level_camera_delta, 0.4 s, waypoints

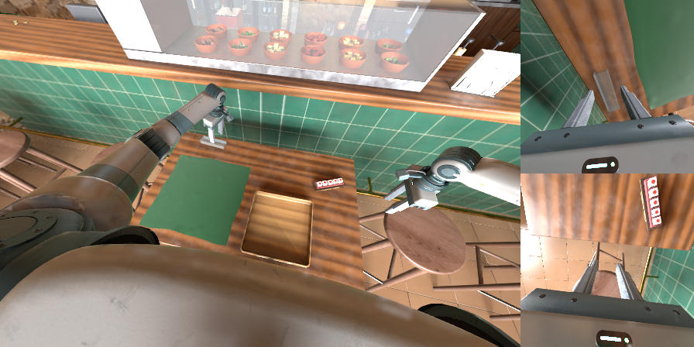R 483 611 249, 0 100 0, 26 0 97, 44. L -236 684 667, -20 98 7, -45 -3 -89, 64. Base. Camera 1543, 0 85 53, 100 0 0

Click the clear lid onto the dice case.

R500500500 L468510516505483503500 B500500500
